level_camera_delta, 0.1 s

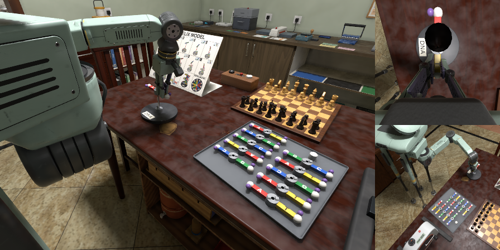R -94 337 735, -17 97 19, 75 0 66, 13. Base. Camera 461, 0 56 83, 100 -1 0

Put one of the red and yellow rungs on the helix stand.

R500543499500500499487 B500500500
